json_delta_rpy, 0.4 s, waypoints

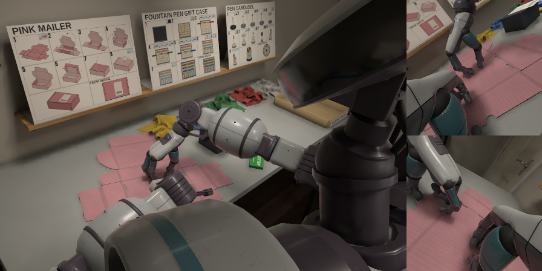R 801 -79 22, 1 -1 -100, 1 100 -1, 18, tips 22 40 151, 29 78 153, 6 81 154. L 650 -23 4, 10 -1 -99, -99 1 -10, 31, tips 24 -22 135, 25 -92 135, 8 -54 93. Base. Camera -42 268 763, 73 -43 -52, -45 -89 10

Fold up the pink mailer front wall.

{"right": {"position": {"x": -1.2, "y": -3.8, "z": -14.9}, "rotation": {"roll": -0.9, "pitch": 0.3, "yaw": 0.2}, "grip": 0.23, "thumb": {"thumb_x": 0.0, "thumb_y": -6.3, "thumb_z": 1.7}, "index": {"index_x": 0.0, "index_y": 5.0, "index_z": 2.0}, "middle": {"middle_x": 0.0, "middle_y": 1.2, "middle_z": 0.5}}, "left": {"position": {"x": 6.3, "y": 0.7, "z": 8.2}, "rotation": {"roll": 0.1, "pitch": -0.2, "yaw": 0.1}, "grip": 0.13, "thumb": {"thumb_x": 0.0, "thumb_y": -5.0, "thumb_z": -3.0}, "index": {"index_x": 0.4, "index_y": -0.2, "index_z": -0.3}, "middle": {"middle_x": 0.0, "middle_y": 0.0, "middle_z": 0.6}}}
